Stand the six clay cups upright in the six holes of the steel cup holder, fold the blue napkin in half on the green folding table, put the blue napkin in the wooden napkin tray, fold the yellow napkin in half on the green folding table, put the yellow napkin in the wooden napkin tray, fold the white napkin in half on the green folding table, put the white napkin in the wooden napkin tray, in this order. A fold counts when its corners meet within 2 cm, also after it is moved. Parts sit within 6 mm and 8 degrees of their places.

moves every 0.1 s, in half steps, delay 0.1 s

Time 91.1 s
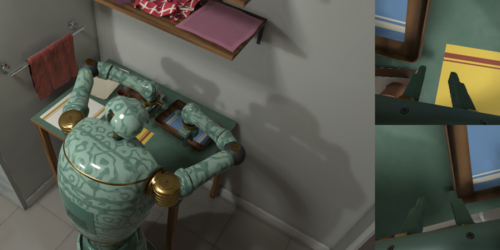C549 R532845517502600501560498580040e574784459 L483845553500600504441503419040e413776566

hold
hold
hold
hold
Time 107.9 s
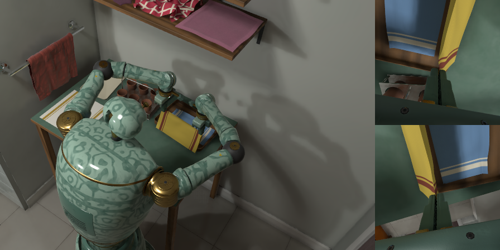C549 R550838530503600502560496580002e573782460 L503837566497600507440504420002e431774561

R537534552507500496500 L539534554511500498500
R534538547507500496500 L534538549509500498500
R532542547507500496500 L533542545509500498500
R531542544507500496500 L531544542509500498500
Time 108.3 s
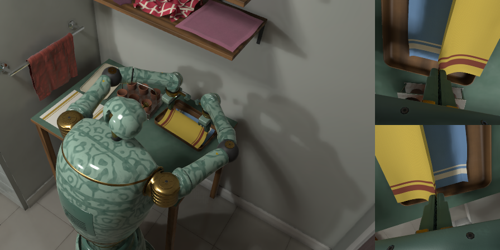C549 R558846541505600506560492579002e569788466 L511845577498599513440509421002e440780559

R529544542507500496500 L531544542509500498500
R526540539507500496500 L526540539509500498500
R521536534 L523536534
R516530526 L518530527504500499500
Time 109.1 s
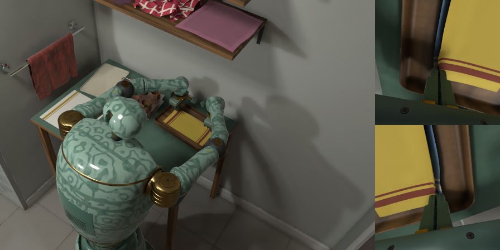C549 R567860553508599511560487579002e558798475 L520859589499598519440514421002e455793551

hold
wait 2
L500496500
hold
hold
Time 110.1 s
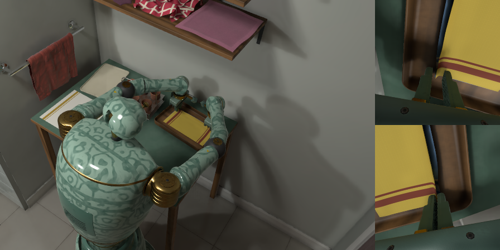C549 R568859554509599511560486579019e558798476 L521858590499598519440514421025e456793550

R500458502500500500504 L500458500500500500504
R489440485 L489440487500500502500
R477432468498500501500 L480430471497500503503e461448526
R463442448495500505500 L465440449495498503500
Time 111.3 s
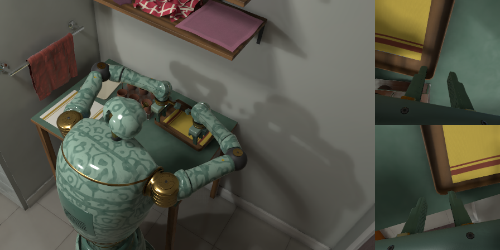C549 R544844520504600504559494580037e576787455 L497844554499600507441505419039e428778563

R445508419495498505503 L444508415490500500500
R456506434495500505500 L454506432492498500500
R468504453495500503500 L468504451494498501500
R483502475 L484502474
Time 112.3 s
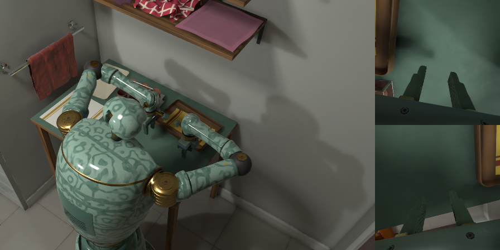C549 R532846503501600500559499581040e579785448 L485846536500600500442500419039e420777564

B499503512
B498507525
B498510539
B497513551
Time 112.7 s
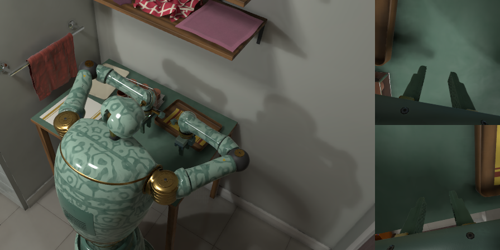C549 R527846508500600500554499584040e577785454 L478846539499600500446500416039e414777564

B496516561
B495518568
B495519573
B494520576
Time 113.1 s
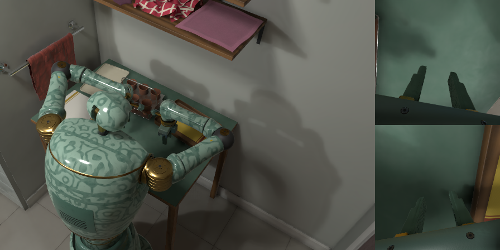C549 R504846524500600500538500593040e565785479 L450846546499600500463500407039e385777559

B494520577
B495519573
B495518569
B496516561
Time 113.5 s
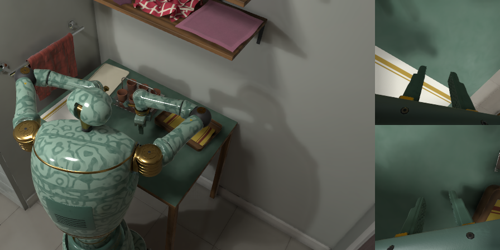C549 R473846538501600500516499599040e542785507 L416846547500600500484500401039e349777545

B496514553
B497511542
B498507528
L502498499500500500500 B500504514
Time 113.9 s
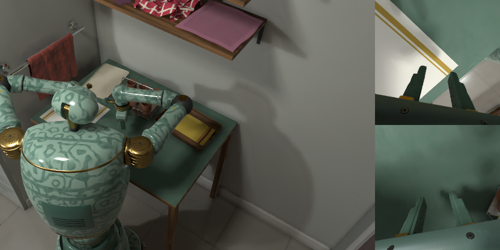C549 R451846543501600501502499600040e523785524 L393846544500600500499500400039e326777530

hold
hold
hold
hold
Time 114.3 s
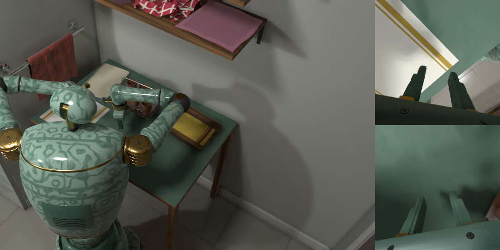C549 R450846544500600501500499600040e520785527 L392846544500600500500500400039e322777528

hold
R498500500 L498500501
R485498505500506500500 L488498516501506502500
R469498511500514500500 L475498535503514507500
R448498519500520500500 L460500558504520511500
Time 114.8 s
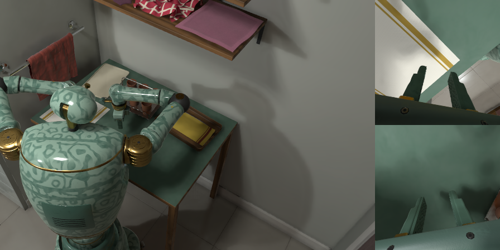C549 R449846544500600501502499600040e518785527 L391846545499600500498500400039e322777528

R432498525500526500500 L448500574505526514500
R424498527500530500500 L441498585505530515500
R422498527500532500500 L438498588504532517500
R422498527500532502500 L440498589506532518500
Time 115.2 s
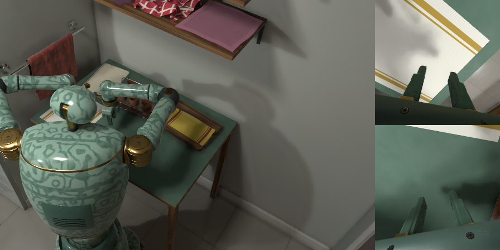C549 R435846549501600500520500598040e505783533 L380846560490599504480502402039e321778527

R423498529501530502500 L440498589507532516500
R426498528501530502500 L441498587507530516500
R429498524500528500500 L444498581507528516500
R444498520500522500500 L458498566505522512500
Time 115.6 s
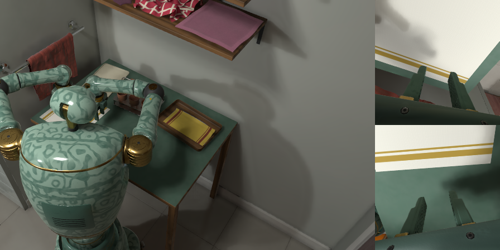C549 R419846556500600500542500591040e488782537 L368845579480597510458501409039e323782529

R461498516502516500500 L471498545504516509500
R480498508501508502500 L486496523505510505500
L496498507503504503500
hold
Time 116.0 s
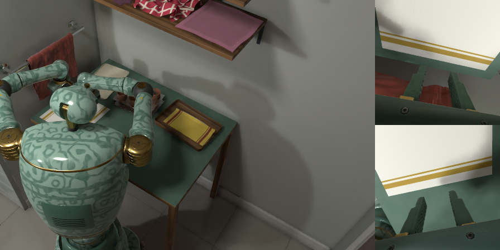C549 R410846559500600500553500585040e478781537 L361845590475596515447500415039e324784529

hold
R500516500 L496514501
R500534500 L491530504
R500554500 L488548507
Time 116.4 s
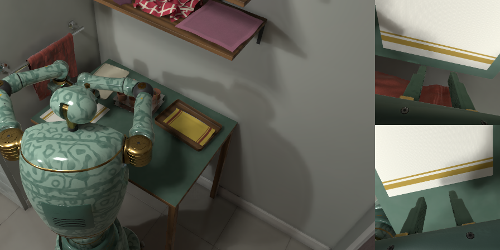C549 R410847559500600500553500585040e478782537 L361846590475595516447500415039e324785529

R502564500 L486558509
R502560500502500500500 L488556507
R500550500 L490546506502498500500
R500536498 L496534501
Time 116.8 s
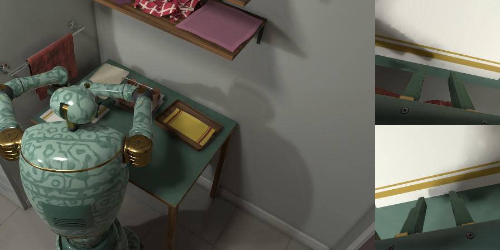C549 R410859559500600500553500585040e478791537 L358858592475596516447500415039e325792529

R500526498500500500492 L499526498500500500493
R500512500 L500512500500500500500
R500510500500500500490 L500508500500498500490
R502510500500500498490 L502508500500500500490
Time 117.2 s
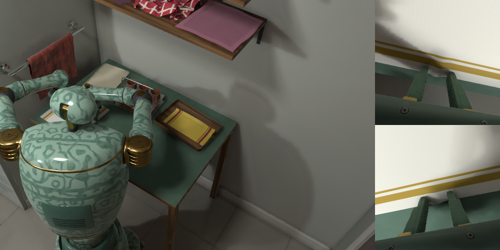C549 R410864559500600501553500585033e477794537 L357862592474595516448500415033e325794529

R502510500500500498490 L502508500500502500490
R502510500500500500490 L500508500498500500490
R503510503500500500490 L500508500498498500490
R503510503500500498492 L500508500500500500492
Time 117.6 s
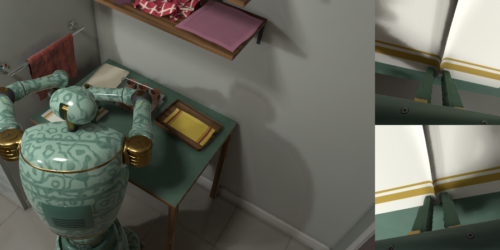C549 R410864559500600501553500585016e477794537 L357862592474595516448500415015e326794530

R503510503500500498493 L500508500500502500494
R502510500 L500508500498500500500
L500508500498498500500
hold
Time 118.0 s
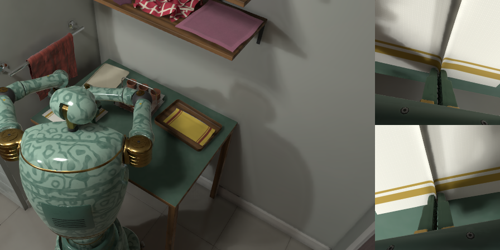C549 R410864559500600501553500585004e477794537 L357862592474595516448500415004e326794530

hold
R503504503 L500502500
R503496503 L500496500
R502494500 L500492500
R500492498500498500495 L500490498500500500495
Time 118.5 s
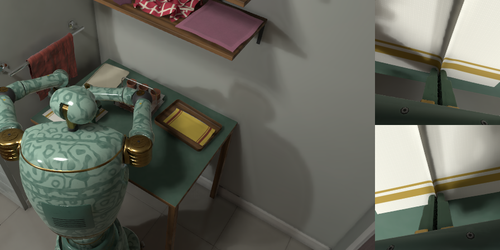C549 R410864560500600501553499585002e477793537 L357862592474595515448500415002e325794530

R500492498
hold
L500498500
hold
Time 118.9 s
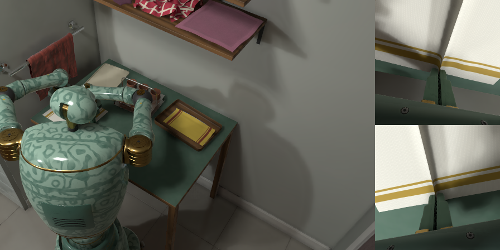C549 R410863559500600501552500585002e477793537 L357861592474595515448500414002e325794530

hold
hold
R499482496500502500500 L501482496
R500464492 L500464492
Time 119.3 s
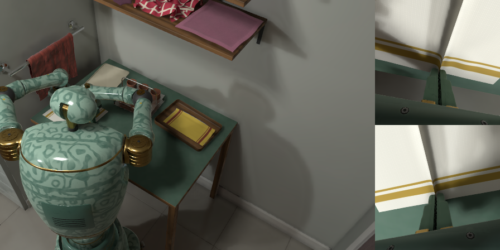C549 R410863559500600500552500585002e477793537 L357861592474595515448500415002e325794530

R503448478 L501448480502502499500
R502444464498500500500 L502444466
R503442451 L505444452e473456485
R505444446 L505444446
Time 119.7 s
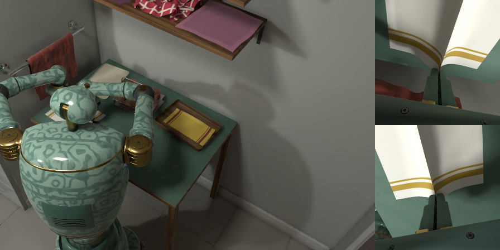C549 R410850553500600500553500585002e480783537 L358849586475595517447502415002e319785527

R507446444 L506446442
R506448442 L506446442
R506448442 L506446442
R505450446 L505450446
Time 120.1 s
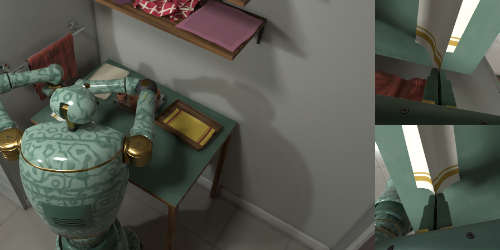C549 R411840542500600500553500585002e482776537 L359838575475595517447502415002e315779524

R504458456 L502458455
R502468467 L504470466
R500484482 L502484482
hold
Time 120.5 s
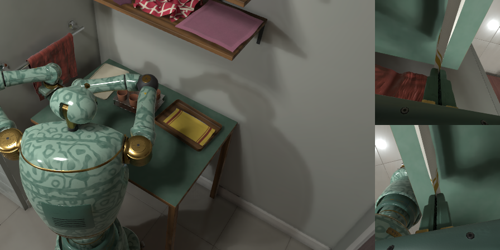C549 R412832534500600500553500585002e483768535 L359831566475595517447501415002e311772520

hold
hold
hold
hold
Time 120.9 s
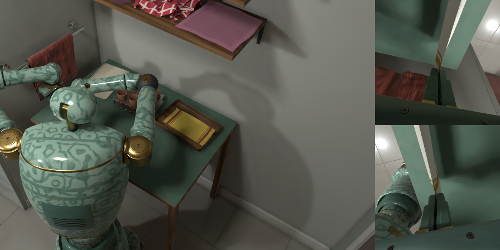C549 R412832534500600500553500585002e483767535 L359830566475595516447501415002e311772520

R511512515 L509514512
R520526529 L520526527498500501500
R529534544 L529534544
R533534551502502500500 L531534551
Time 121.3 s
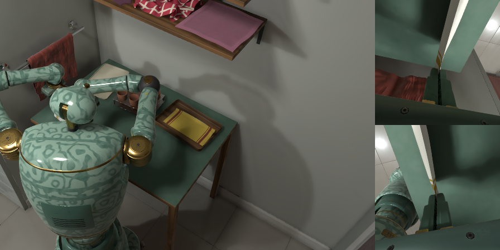C549 R415836538500600500553500585002e485770536 L362834570474595515447499415002e314773522

R533536551e532542503 L531538551
R531538551 L532540549
R530546548 L530546546
R528550546 L527550543
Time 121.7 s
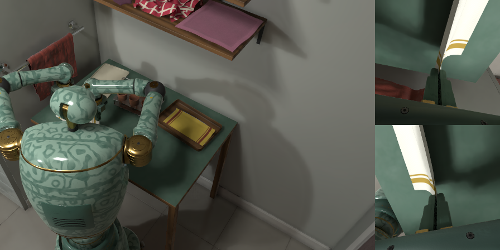C549 R421844549500600500554500584002e491778536 L369843581474595515448499415002e324780529

R525552541 L527552541
R525550541 L525552541
R526550539 L525550541
R526548539 L525548541
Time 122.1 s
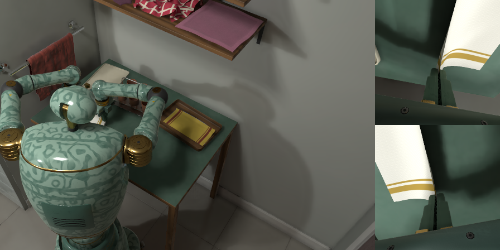C549 R428857559500600500554500584002e495789536 L375855591474595515448499415002e337790534

R521536534 L521538534
R516524526502500500524 L516526526502500500524
R509510512502498500500 L509510514
R503498503500498500532 L503498505502498499520
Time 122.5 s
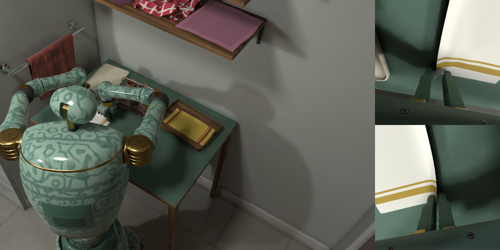C549 R431863565500600500553500585021e496793536 L379861597474595515448499415026e344794536

R498480500 L500480498500500498500
R498466500 L500468498497502495500
R498468500 L502470499493502486500
R496478499500502500505 L505480497487500478504
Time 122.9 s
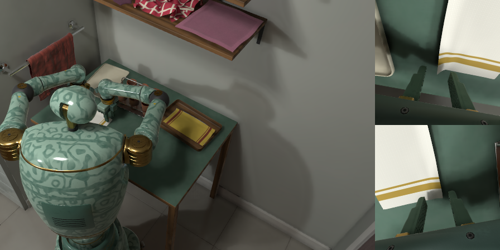C549 R431858565500600500553500585038e496791536 L379857597477596514447500415039e344793536

R494484501 L505488495484500474500
R496486501 L505488495486500474500
R498488501 L503490497488500481500
R498490500 L502492499491500486500
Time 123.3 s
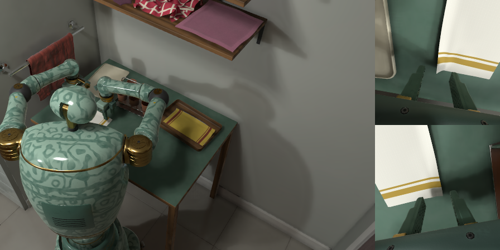C549 R431855565500600500553500585043e496789536 L380854596496600502447500415043e342793535

L502496499
hold
L500498498
hold
R500502498
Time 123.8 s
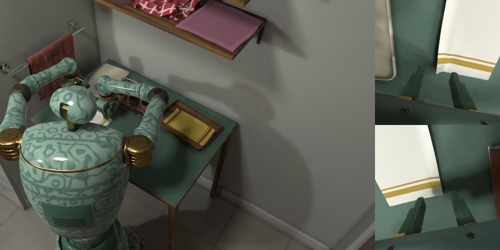C549 R430854565500600500553500585043e495788536 L380854596499600500447500415043e341793535

R500510498 L500510498
R500520500 L500520498
R498528500 L498528500
R500530500502498499500 L500528500
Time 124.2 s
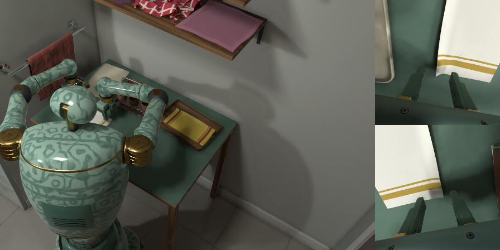C549 R430858565500600500553500585043e495790536 L380857596499600500447500415043e342795535

R500528498 L500526498
R500524498500500500485 L500522498500500500485
R499514498500498500500 L500514500
R500504500500498500470 L500504500500498500481
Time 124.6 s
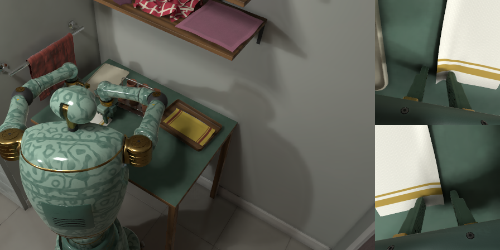C549 R430863565501600500553500585043e494794536 L380862596499600500447500415027e343798535

hold
R500498498500502500460 L499498498500502500487
R500500498500500500460 L500498500500500500500
R500500500500498500477
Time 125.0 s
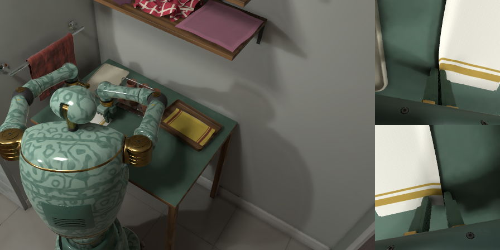C549 R430864565501600500553499585008e494794536 L380863596499600500447500415002e343798535

hold
hold
R499478496 L499478496
R497456493502502500500 L497456493502500499500e478470499
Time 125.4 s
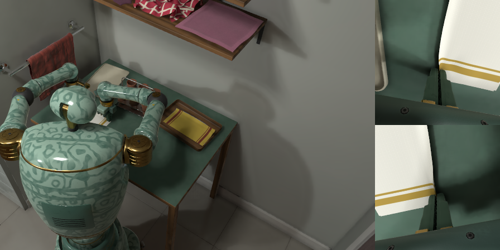C549 R430863565501600500552500586002e494794536 L380862596499600500448499415002e343798535

R497432485 L497432485
R498418475500502502500 L498420475500502500500
R502410467 L500410465
R505412462498496500500 L502410455500498500500
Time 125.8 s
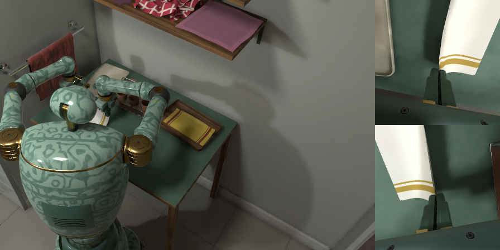C549 R430848562499600501553499585002e496786536 L380848593500600501447501415002e337791534

R515422460499486498500 L508422438498488500500
R528438468499478498500 L515438426498478500500
R538464480498470500500 L521464421498470500500
R544484488500466500500 L525484420498464500500
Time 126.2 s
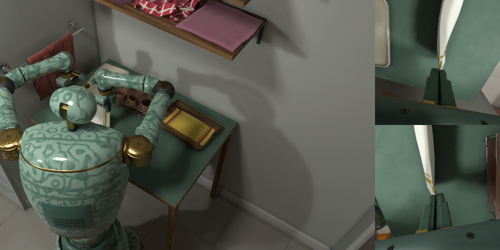C549 R434833555500600501543499590002e502775534 L382833580500600502457502410002e328780531

R545496492500464500500 L525494422498464500500
R545496494500464500500 L527494422498464500500e488466489
R543494494500466498500 L524494424498464500500
R541494493500468498500 L523494429498466500500
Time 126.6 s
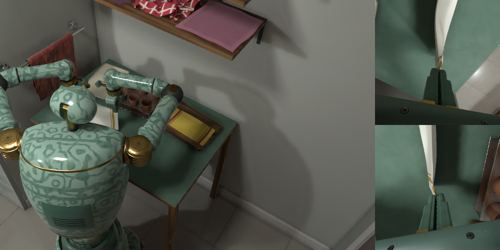C549 R443832553499600501517499598002e511776530 L387831563500600502482502402002e323774528

R532496493500476500500 L518496443498474500500
R522498495500482500500 L514498458498482500500
R511498498 L507498479498490500500
hold
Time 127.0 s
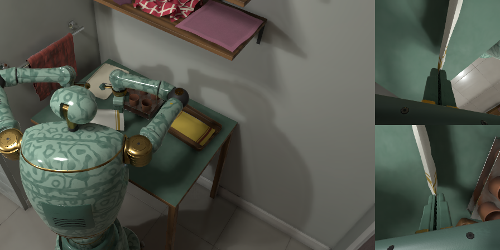C549 R449832552500600501501499600002e517778528 L390831552500600501499501400002e323769527

L500500498
hold
hold
hold
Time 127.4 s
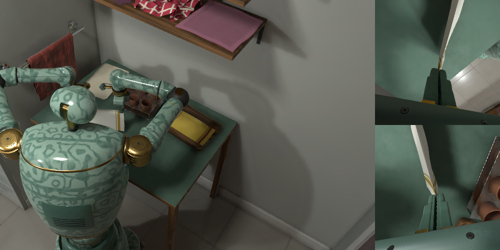C549 R449832552500600501501499600002e518778527 L390831552500600501500501400002e323769527

hold
R500500498500498500500
B500499496
B501496486
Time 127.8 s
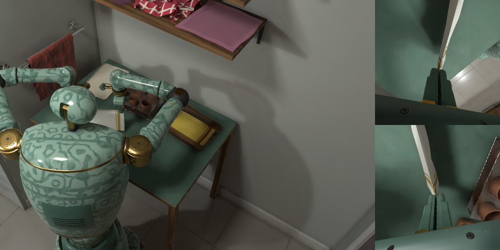C549 R450832552500600501500499600002e518778527 L390831552500600501500501400002e323769527

B502492472
B502489459
B502486448
B503483438
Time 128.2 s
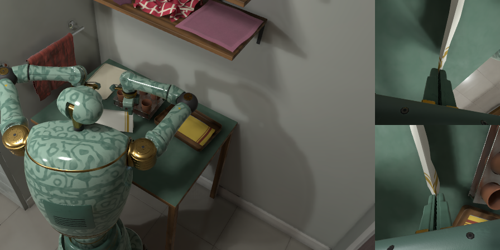C549 R464832550500600501509499600002e527778521 L405831555500600501490501400002e333769534

R500498498 B503481431
B503480426
B503480424
B503479424
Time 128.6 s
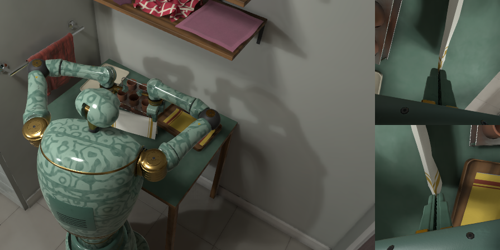C549 R496832539500600501530499595002e550778498 L439831556500600501470501405002e363769550

B503480426
B503481431
B503483438
B502486448
